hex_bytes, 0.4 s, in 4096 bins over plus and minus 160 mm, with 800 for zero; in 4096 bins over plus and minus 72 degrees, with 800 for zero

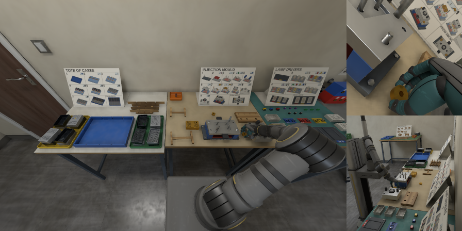R 466 644 416, -1 100 0, -2 0 100, 19, tips 13 22 104, 21 54 105, 5 55 105. Base. Head 0 48. Camera 675, 0 74 67, 100 0 0

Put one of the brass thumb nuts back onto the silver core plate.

92981459C8017FA41DF19800800800800800800800800800800800800800800
